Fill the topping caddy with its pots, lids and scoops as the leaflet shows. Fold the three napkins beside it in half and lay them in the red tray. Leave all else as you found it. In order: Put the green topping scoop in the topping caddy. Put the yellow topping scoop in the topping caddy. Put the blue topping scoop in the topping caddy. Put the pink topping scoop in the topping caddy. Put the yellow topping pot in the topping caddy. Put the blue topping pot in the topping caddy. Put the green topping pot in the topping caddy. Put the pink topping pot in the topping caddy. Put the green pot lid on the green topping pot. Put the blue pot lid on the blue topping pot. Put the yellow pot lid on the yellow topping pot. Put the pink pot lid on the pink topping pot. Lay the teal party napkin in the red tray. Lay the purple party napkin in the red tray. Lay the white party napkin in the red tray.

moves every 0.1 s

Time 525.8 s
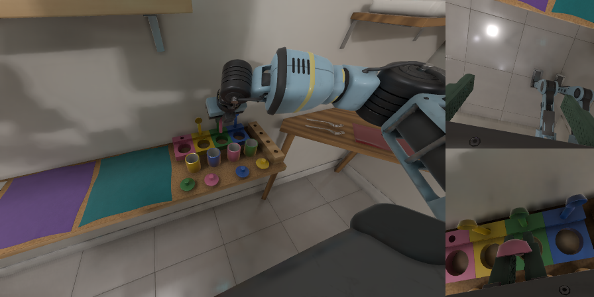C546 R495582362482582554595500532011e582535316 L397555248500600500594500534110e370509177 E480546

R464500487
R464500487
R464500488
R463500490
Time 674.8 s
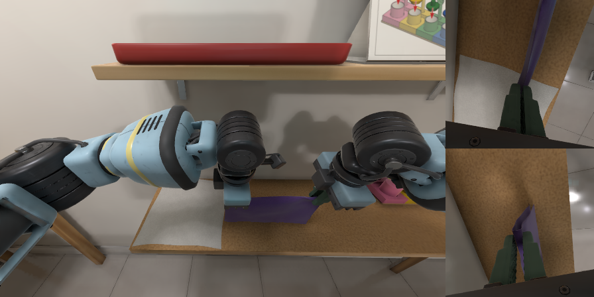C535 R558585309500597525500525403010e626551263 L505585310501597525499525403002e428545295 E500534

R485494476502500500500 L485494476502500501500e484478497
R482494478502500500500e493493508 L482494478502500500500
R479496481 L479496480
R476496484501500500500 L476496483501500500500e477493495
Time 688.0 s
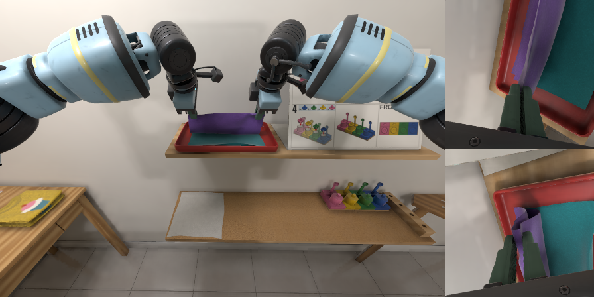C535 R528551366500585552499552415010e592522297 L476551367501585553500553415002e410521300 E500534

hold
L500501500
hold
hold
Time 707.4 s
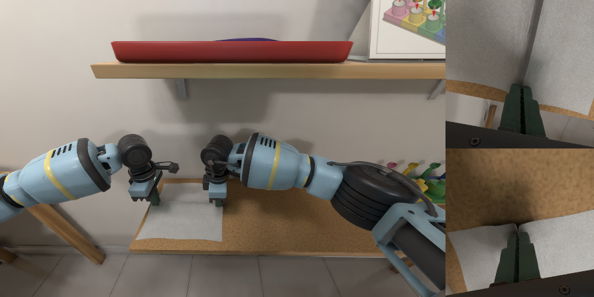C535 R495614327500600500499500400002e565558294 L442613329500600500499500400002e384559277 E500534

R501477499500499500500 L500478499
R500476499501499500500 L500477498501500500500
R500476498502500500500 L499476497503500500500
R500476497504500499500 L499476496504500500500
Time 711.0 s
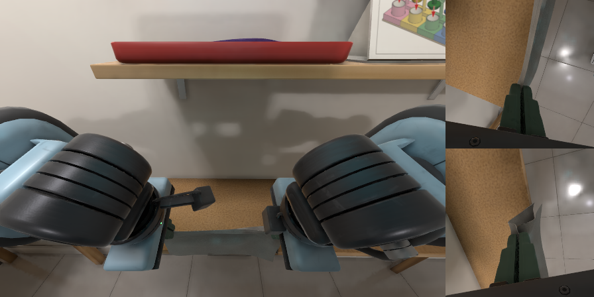C535 R526580287500595530500530405002e601534283 L473579288500595531500531405002e396537285 E500535

R510499494501501500500 L509499494e512488503
R506499497 L505500497501500500500
hold
R500500500500500499500 L500500500
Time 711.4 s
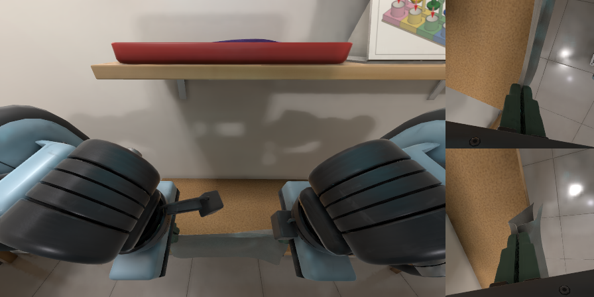C535 R528579285500595531499531405002e603534281 L475579287501595531500531405002e399534286 E500534

hold
hold
hold
hold
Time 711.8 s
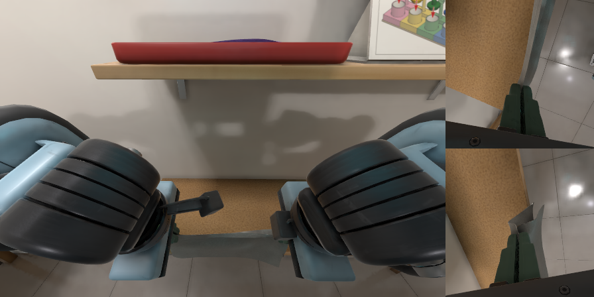C535 R528579285501595531499531405002e603534282 L475579286501595531500531405002e399534286 E500534

hold
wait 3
R501499500
R501496500e501503501 L500496500
R500491500e498503502 L500491500e501499501
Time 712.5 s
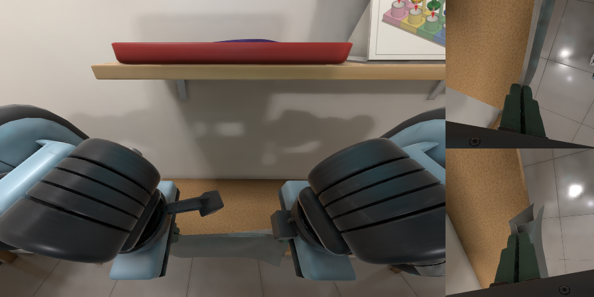C535 R528579285501595531499531405002e603535282 L475579287501595531500531405002e399533286 E500535

R500487500e498498501 L499486500e502498501
R500482500e498493500 L499482500e502493500
R500477500e498489499 L500477500e502487499
R501475500501500500500e498486498 L500475500e502483499
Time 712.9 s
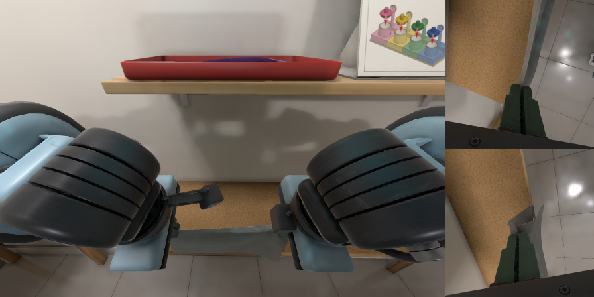C535 R528577287501595531499531405002e602539283 L475577288501595531499531405002e400537288 E500535

R501477500e498485498 L500477501e502484497
R500482500e499486498 L499481500e501485498
R500483500e499486498 L499483500e500485497
R500479500e498483497 L499480500501500500500e501483497
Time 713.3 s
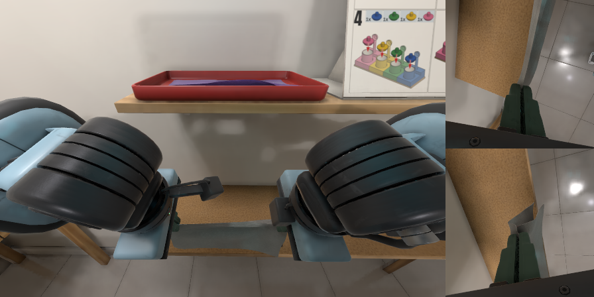C535 R528577289500595532499532405002e602540285 L475576290501595531499531405002e400537288 E500535

R500477500e499481497 L500477500e501480497
R501479500e500482497 L500479500e501481496
R501480500e500483497 L500480500e501482496
R501481500e500483496 L499480500e501483496
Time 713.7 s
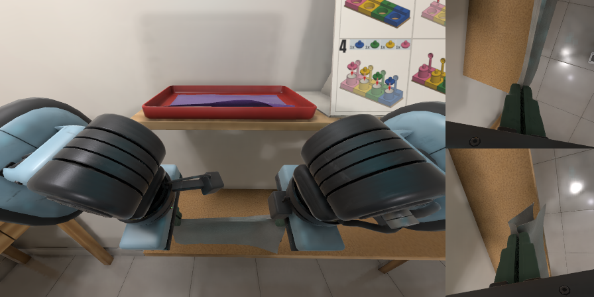C535 R528577292500595532499532405002e602542286 L475576293501595532499532405002e400540290 E500534

R500479500501500499500e499480496 L499478500e500480496
R500481500e500481495 L500481500e500480495
R500478500e500479494 L500478500501500501500e500478494
R501476500e502477493 L500477500e500476493
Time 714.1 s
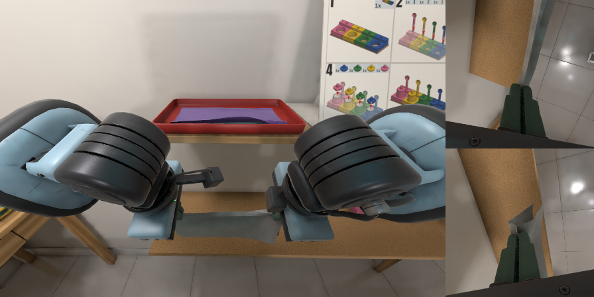C535 R528578296501594533499533406002e602544288 L475577297500595533499533405002e400541292 E500535

R501476500e502477492 L500477500e499477492
R500477500e502477491 L499477499e498477491
R500478500e502477490 L499478499e498477490
R500479499501500500500e502478489 L500479500e498478489
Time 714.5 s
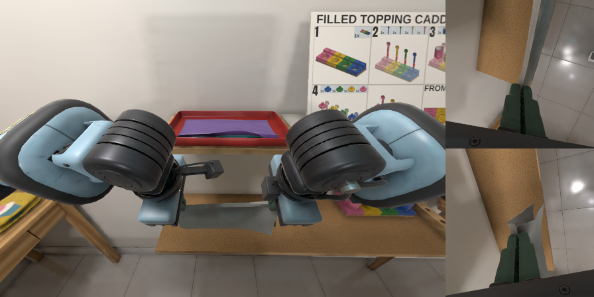C535 R528579303501594533499533406002e602545291 L475579304500594533499533406002e400543295 E500534

R501479500e502478487 L500479500e498478488
R501479500e502478486 L500479500e498479486
R500482500e501480485 L500481500e498481485
R500485500499500500500e501482483 L499485500e498483483
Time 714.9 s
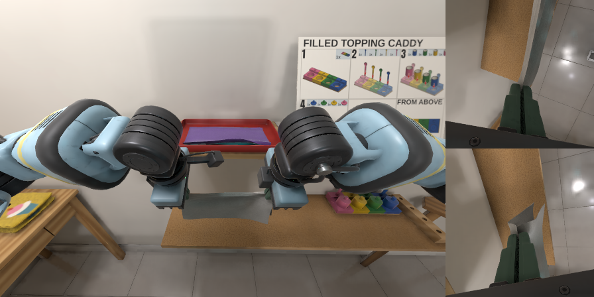C535 R528581312501594534499534406002e603547295 L475581313500594533499533406002e399545299 E500534

R500491500e501485482 L499491501499500500500e498487482
R500496501499500500500e500493488 Le499496488
R501502501498500500500e500502496 L500502501499500500500
R501504501
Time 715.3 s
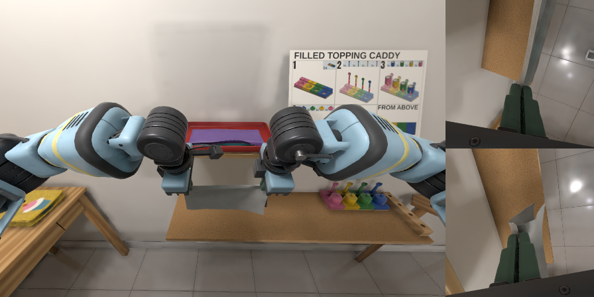C535 R528586321500595531500531405002e603550299 L475586322500595531499531405002e399548303 E500534

L500498501500500500500
hold
hold
hold
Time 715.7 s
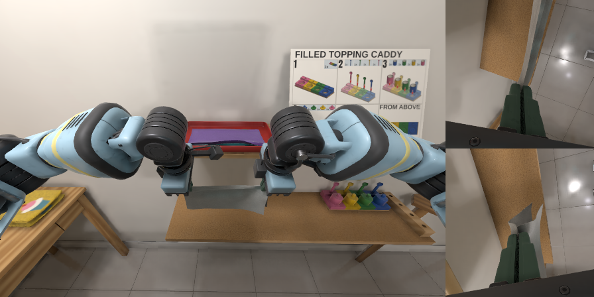C535 R528585320500595531499531405002e603550298 L475585322500595531499531405002e399548302 E500534

hold
hold
hold
hold
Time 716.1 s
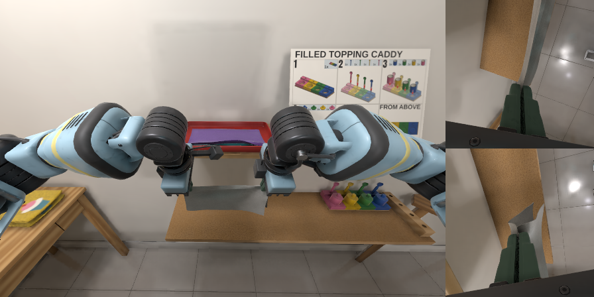C535 R528585320500595531499531405002e603550298 L475585321500595531499531405002e399548302 E500535

hold
hold
R500495500 L500494500
R500489500501500500500e500486498 L500488500501499500500e500487498
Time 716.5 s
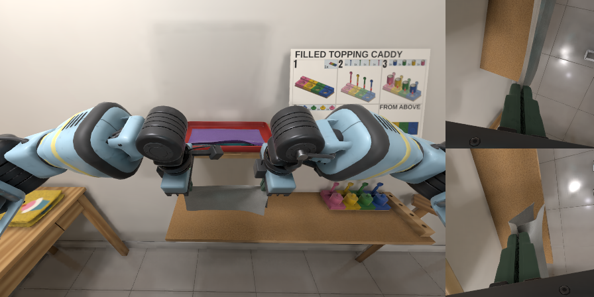C535 R528585320500595531499531405002e603549298 L475584321500595531499531405002e399548302 E500534

R500482500502500500500e501476497 L500482500502499500500e499478497
R501476500503500500500e502470495 L499477500503500500500e499476496
R501472499503500500500e501469495 L499472500e499471495
R500466500503500500500e499472495 L500466501503500500500e500468493
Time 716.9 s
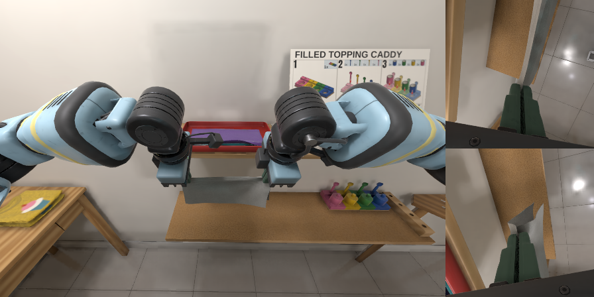C535 R528577321500594534499534406002e604538296 L475577322500594533500533406002e399537301 E500534

R500466500503500500500e497474495 L500465500504500500500e502474494
R500465500503500499500e498470492 L500465500504500500500e501473492
R500465500503501500500e498471491 L499466501503500500500e501469490
R500465500503500500500e498476492 L499465501503500501500e502473490
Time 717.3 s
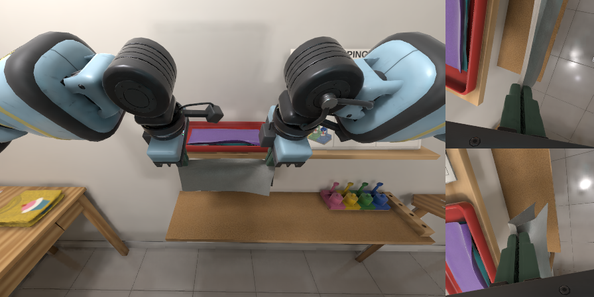C535 R528562321501593538499538407002e603526293 L475562322501593538500538407002e399525297 E500535

R500466500503500500500e498474490 L500466500503500500500e503480493
R501465501504500500500e498472488 L500465500503500500500e503476490
R500465500504500500500e497477490 L500465500503500500500e502473487
R500465499503500500500e496477489 L500465500504500500500e503476487
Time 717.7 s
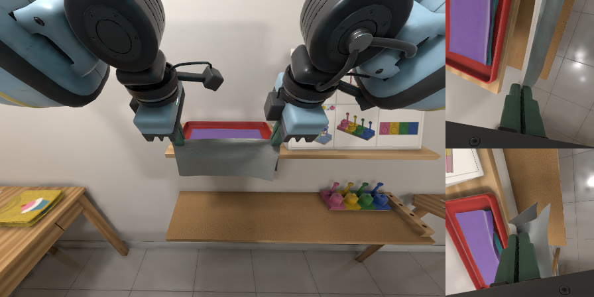C535 R528546321500591543499543410002e602516289 L475545322501591542500542409002e400515293 E500535

R500465500503500499500e496474486 L500465501504500500500e504478488
R500467503503500499500e495478488 L500467503503500500500e504476486
R500471510503500500500 L499471510503500500500e505481489
R500476519503500500500 L500475519e507489495
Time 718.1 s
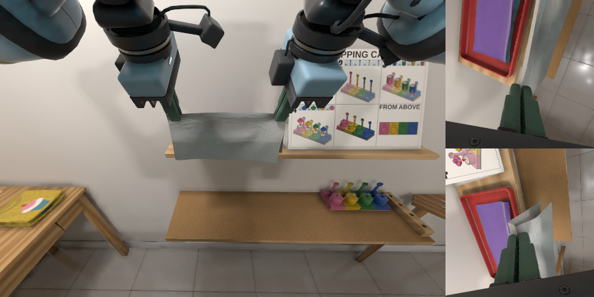C535 R528531323501589546499546411002e600507285 L475531324501589546500546411002e402506288 E500535

R500487527 L500486527
R501495533 L500495533
R501500535 L500500536
R500499534 L500499535
